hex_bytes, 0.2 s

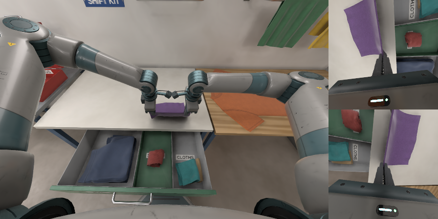R 128 510 417, 0 98 21, 0 -21 98, 3. L -64 510 419, 0 98 21, 0 21 -98, 3. Base. Head 0 49. Camera 798, 0 75 66, 100 0 0

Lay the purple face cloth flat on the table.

80E87681986F8087E5FEE7ED79A82179E7FD7F3FEF800800800800800
